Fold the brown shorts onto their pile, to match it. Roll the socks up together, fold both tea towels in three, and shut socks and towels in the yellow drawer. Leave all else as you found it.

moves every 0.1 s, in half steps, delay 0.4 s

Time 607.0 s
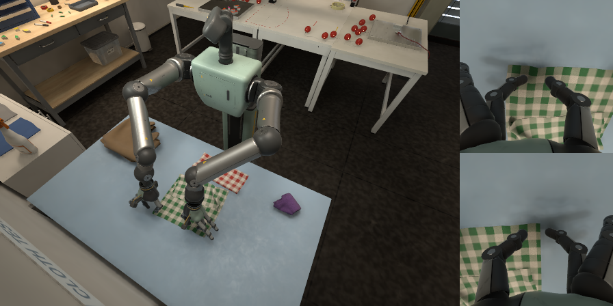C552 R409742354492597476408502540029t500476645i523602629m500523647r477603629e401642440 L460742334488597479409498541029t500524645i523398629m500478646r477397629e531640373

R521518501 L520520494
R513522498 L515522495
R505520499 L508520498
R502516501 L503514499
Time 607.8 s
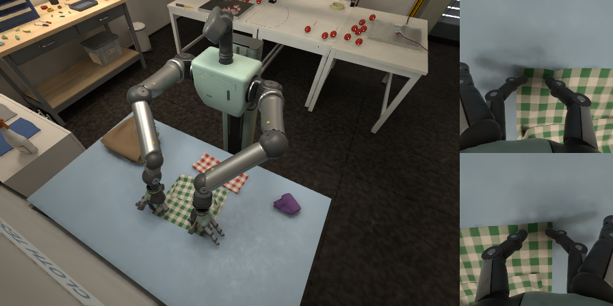C552 R415748352491597476409502541029t500476645i523602629m500523647r477603629e405647437 L467748331487597479410497544029t500524645i523398629m500478646r477397629e537643372

L499498502
hold
hold
R498498503
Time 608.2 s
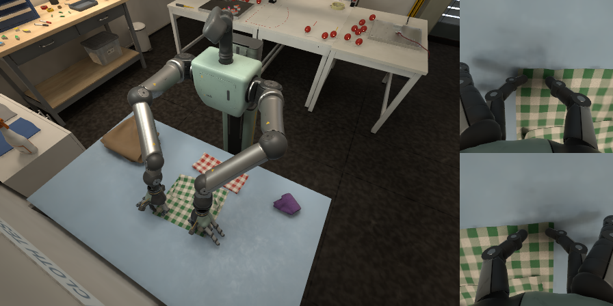C552 R415749352491597475409502541029t500476645i523602629m500523647r477603629e405647437 L467749331487597479410497544029t500524645i523398629m500478646r477397629e537644372

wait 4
R499500502 L501502503
L501504503
R499502502 L501506503
L501506503
R499500502
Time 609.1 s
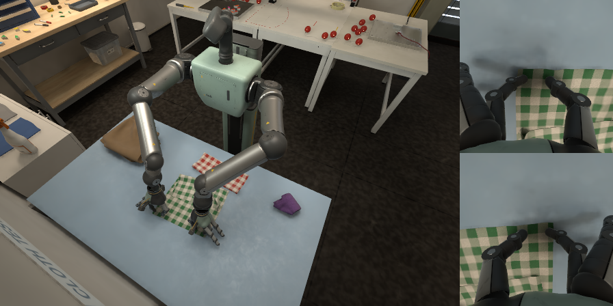C552 R415749352491597475409502541029t500476645i523602629m500523647r477603629e405647437 L467749331487597479410497544029t500524645i523398629m500478646r477397629e537644372

R500502500
Lm500499501
R499502502
hold
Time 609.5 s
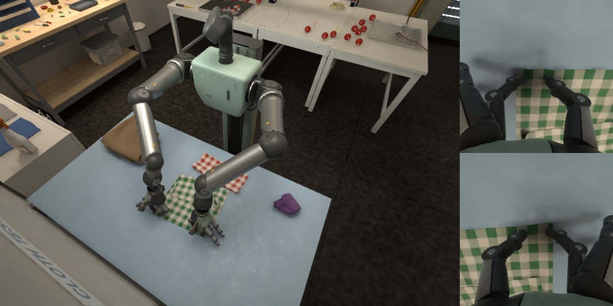C552 R415749352491597475409502541029t500476645i523602629m500523647r477603629e405647437 L467749331487597479410497544029t500524645i523398629m500478646r477397629e536644372

Lm500499502
R499504502
hold
Lm500498502
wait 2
Rt500504500m500497501 L498506503501500498500t500496500m500503500
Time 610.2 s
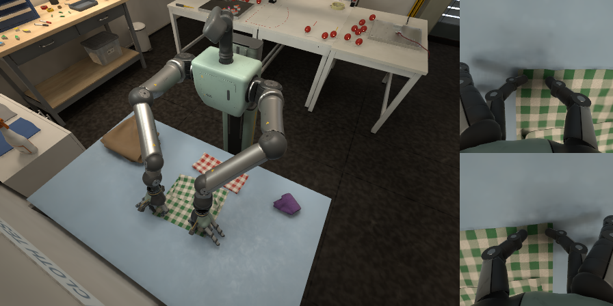C552 R415749352491596475409502541028t500476645i523602629m500522646r477603629e406648437 L467749331487597479410498544028t500524645i523398629m500478647r477397629e536644372

R502504501t500505500m500496500 L495506504499500497500t500495500m500506500
R504504500t500505500m500496500 Lt500495500
R504504500t500505500m500495500 L497504505t500495500m500505500
R504504500t500505500 L497504505t500495500m500505500
R504504500t500505500m500496500 L497504505t500495500m500505500
R506504501t500505500m500495500 L497504505t500495500
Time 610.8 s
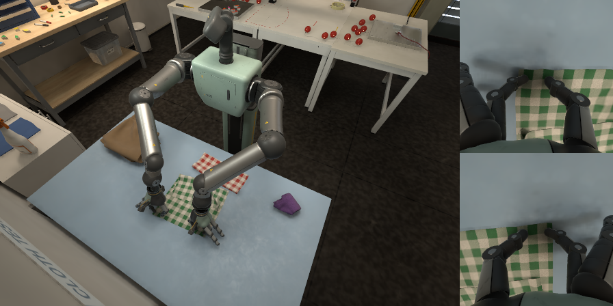C552 R415749352491596475409502541023t500478645i523602629m500520646r477603629e406648436 L466749331488597478410499544022t500521645i523398629m500481646r477397629e535644372

R506504501t500505500 L497506505t500495500m500504500
R504506500t500505500m500496500 L498506503t500495500m500504500
R503506502500500500500t500505500m500496500 L498504503t500495500m500504500
R503504502t500504500m500496500 Lt500495500m500504500
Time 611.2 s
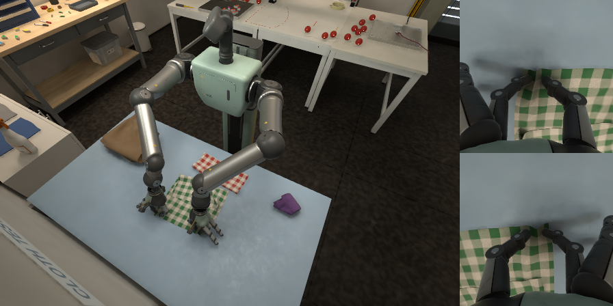C552 R416749351491596475409502541013t500484645i523602629m500515646r477603629e407648436 L465749332488597478410499544011t500516645i523398629m500488646r477397629e534644372

R501506503t500504500m500496500 L501506503t500495500m500504500
Rt500505500m500496500 Lt500495500m500505500
Rm500496500 Lt500494500
Rt500505500m500495500 Lt500496499m500501499
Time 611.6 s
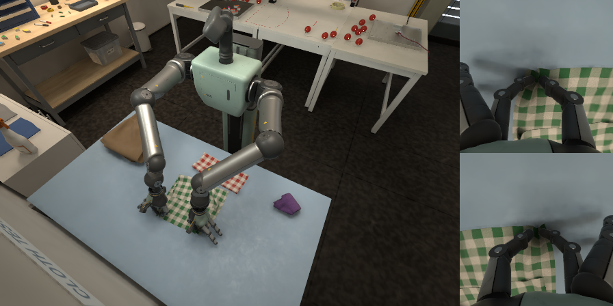C552 R417749350491596475409502541005t500488645i523602629m500511646r477603629e407648436 L464749332488597478410498544003t500512645i523398629m500491646r477397629e533644372

Rt500505500 L502506501t500493497i500501501m500510496r500501501
Rt500506500m500494500 Lt500488494i500506505m500518492r500504504
R497506505t500504498m500494497r500499501 Lt500485493m500523489r500506505
Rt500510495i500496503m500486493r500496504 Li500506505r500507506
Rt500515493i500494505m500478489r500494505 Li500506505r500506505
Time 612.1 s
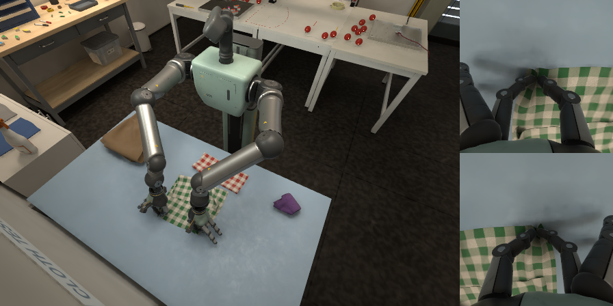C552 R417749350491596475409503541000t500491646i523602629m500508648r477603629e408648436 L464749332488597478410498544001t500510646i523398630m500491647r477398629e533644372

Rt500516492i500494505m500477488r500494505 Li500507505r500506505
Ri500494505m500480490r500494505 Li500507505r500506505
R500504504t500513494i500494505r500494505 Li500507504
Ri500493505r500493505 Li500507504r500503502
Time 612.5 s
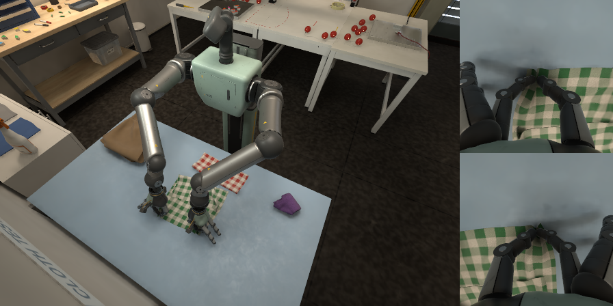C552 R417749350491596475409502541000t500494645i523599632m500504646r477600631e407648436 L464749332488597478410499544000t500510646i523404635m500492647r477404635e533644372

Ri500493504r500494504 Li500507504r500501501
Ri500493504 Li500507504
Ri500493504r500495503 Li500506503
Ri500493504r500495503
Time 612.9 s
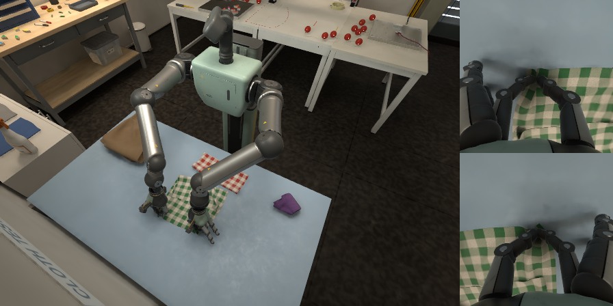C552 R417749350491596475409502541000t500494645i523592637m500505647r477593637e407648436 L464749332488597478410499544000t500510646i523413641m500492647r477411640e533644372

Ri500493504r500495503 Li500503501
Rr500496502 Li500502501
Ri500496502
Rr500497501
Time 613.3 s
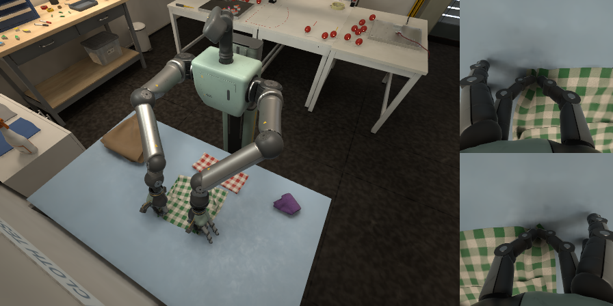C552 R417749350491596475409502541000t500494645i523584642m500506647r477587641e407648436 L464749332488597478410499544000t500510646i523420644m500492647r477411640e533644372

Ri500499500r500497502
Ri500499500r500496502
hold
Rr500498501
Rr500497501
hold
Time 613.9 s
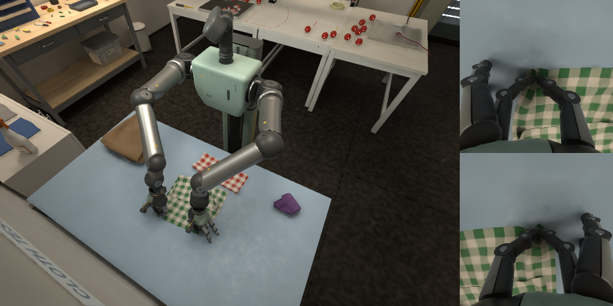C552 R417749350491596475409502541000t500494645i523577645m500506647r477582643e408648436 L464749332488597478410499544000t500510646i523422645m500492647r477411640e533644372

hold
Rr500496502
hold
Rr500496502
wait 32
R501496503t500512494i500502499m500481490r500498501
R501492503t500501497i500511494m500493495r500505497
R501488503t500489500i500518490m500509499r500514492
R500486504t500484500i500519488m500515500
R501488505501500498500i500515489r500513491
R502490508504502498500i500509492r500510492
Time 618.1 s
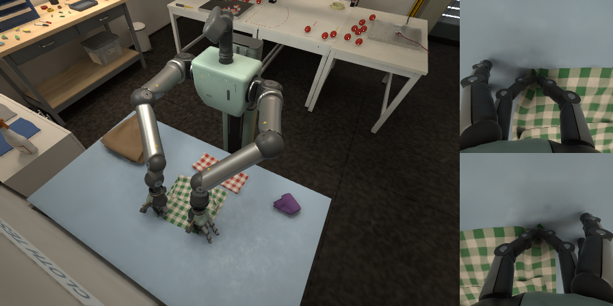C552 R417749350491596475409502541000t500494645i523578645m500506647r477580644e408648436 L464749332488597478410499544000t500510646i523422645m500492647r477411640e533644372

R502492508505502499500m500504500r500508493
R502494508
R504496509505500499500i500501500
R502496508
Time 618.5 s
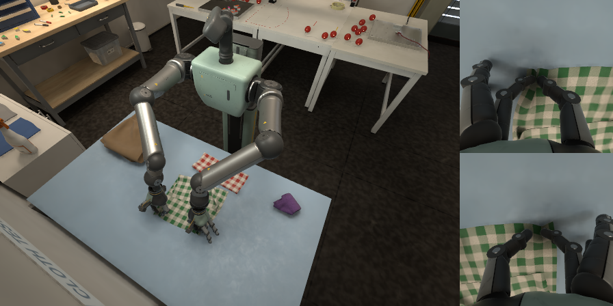C552 R417746351492597477409502541022t500479645i523600631m500519647r477597634e407646436 L464749332488597478410499544000t500510646i523422645m500492647r477411640e533644372

R501496505503500499500
Ri500499500
hold
Ri500501499
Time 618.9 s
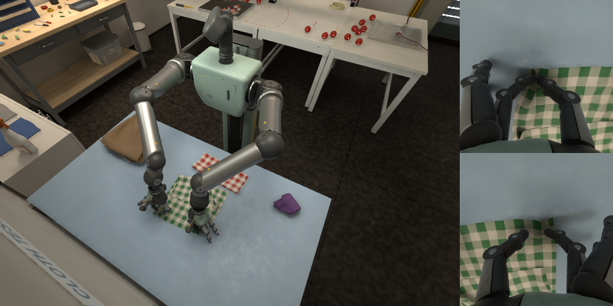C552 R418745353492598480409501542025t500478645i523603629m500521647r477602629e408646436 L464749332488597478410499544000t500510646i523422645m500492647r477411640e533644372

Ri500504496
Ri500504496
R501500503
Ri500504497
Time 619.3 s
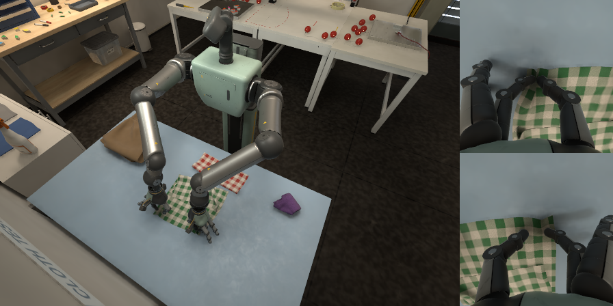C552 R418745353493598481409501542025t500478645i523599632m500521647r477602629e409646436 L464749332488597478410499544000t500510646i523422645m500492647r477411640e533644372

R501500503
Ri500503497
Ri500500499
hold
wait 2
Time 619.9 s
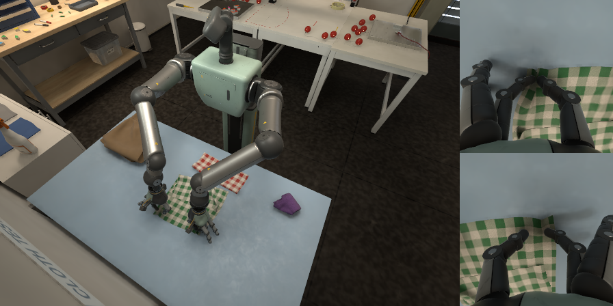C552 R418745353492598481409501542025t500478645i523603629m500521647r477602629e409646435 L464749332488597478410499544000t500510646i523422645m500492647r477411640e533644372

Ri500499501
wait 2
R496506502i500500501
R495512501
R493514503i500501499
R493512503
R496508502
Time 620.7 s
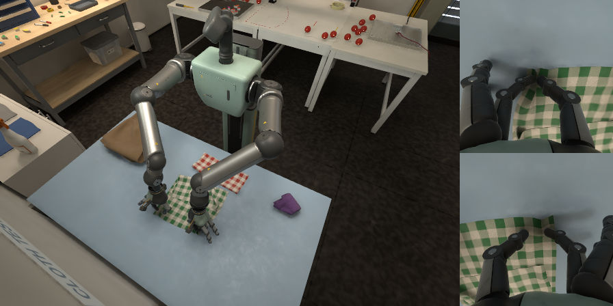C552 R418746353493598481409501542025t500478645i523601630m500521647r477602629e409646435 L464749332488597478410499544000t500510646i523422645m500492647r477411640e533644372

Ri500504497
Ri500504496
hold
Ri500501499
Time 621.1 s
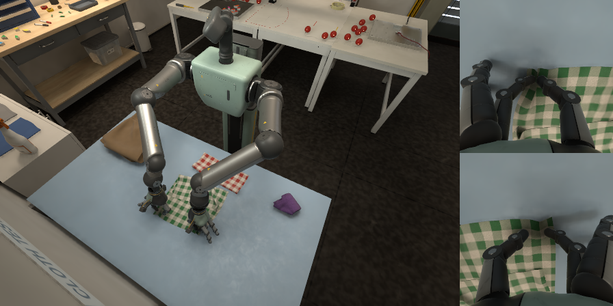C552 R417749353492598481409501542025t500478645i523600632m500521647r477602629e408648435 L464749332488597478410499544000t500510646i523422645m500492647r477411640e533644372

hold
hold
R499502502
R499504502
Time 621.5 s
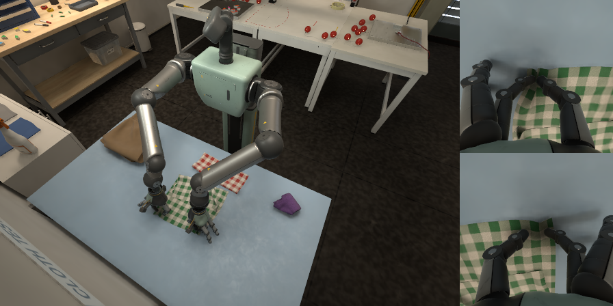C552 R417749353492598481409501542025t500478645i523603629m500521647r477602629e409648435 L464749332488597478410499544000t500510646i523422645m500492647r477411640e533644372

hold
R501502503
hold
R501504503
R501504503499500497500
hold
Rt500499500
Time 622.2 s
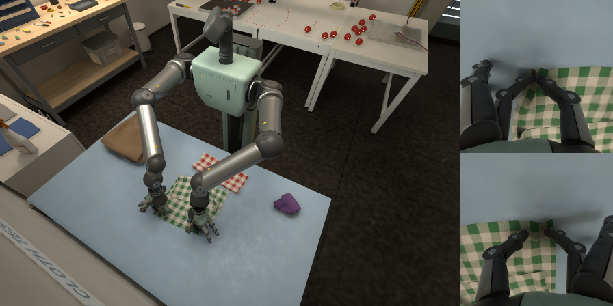C552 R417749353492598480409501542025t500478645i523603629m500521646r477602629e409648435 L464749332488597478410499544000t500510646i523422645m500492647r477411640e533644372

Rm500501501
hold
hold
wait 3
R500504504500500500500m500501501
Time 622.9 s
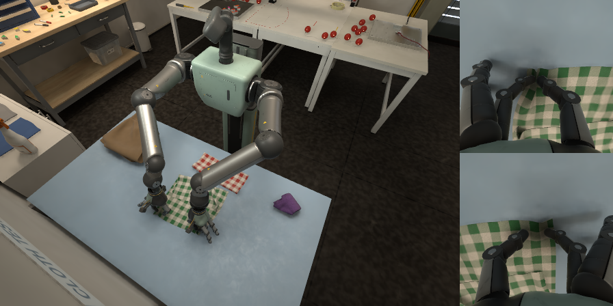C552 R417749353493598480409502542026t500477645i523603629m500521646r477602629e408648435 L464749332488597478410499544000t500510646i523422645m500492647r477411640e533644372

hold
hold
hold
hold
Rm500502501
Rt500501500
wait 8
Rt500499500m500503501
hold
hold
hold
hold
hold
Rm500503502
hold
hold
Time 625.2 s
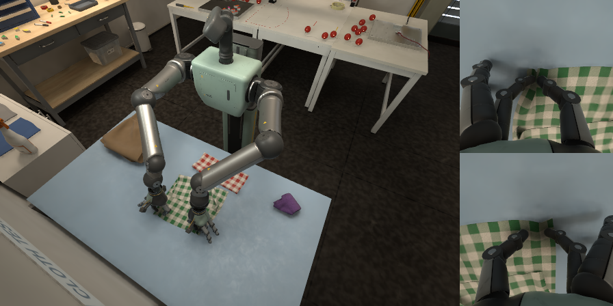C552 R417749353493598480409502542026t500477645i523603629m500521647r477602629e408648435 L464749332488597478410499544000t500509645i523422645m500491647r477411640e533644372

hold
hold
Rm500503501
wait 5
Rt500501500m500499500
R501504503502500501500t500505500m500495500
R503504502502502504500
Rt500505500m500495500
R503504502t500505500m500495500
Rt500504500m500495500
R501504503t500504500m500495500
R502504501t500504500m500495500
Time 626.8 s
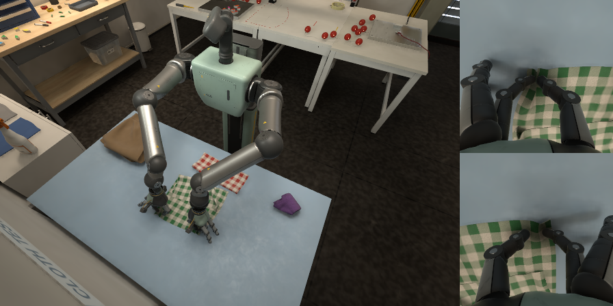C552 R418749353491598481409500542017t500481645i523603629m500516647r477602629e410649435 L464749332488597478410499544000t500509645i523422645m500491647r477411640e533644372

R502504501t500504500m500495500
R502504501t500504500m500495500
Rt500504500m500495500
R501506503t500504500m500495500
